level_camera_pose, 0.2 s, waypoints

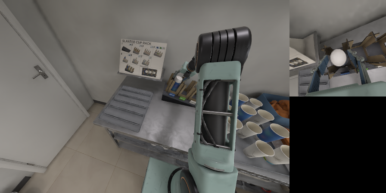R 293 483 670, -6 84 54, 93 25 -28, 77. Base. Head 17 47. Camera 1570, 0 73 68, 100 0 0
R573621417494584554593525472077 B500500500 E500500

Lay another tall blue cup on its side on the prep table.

R573621417494584554593525472087 B499500500 E498500
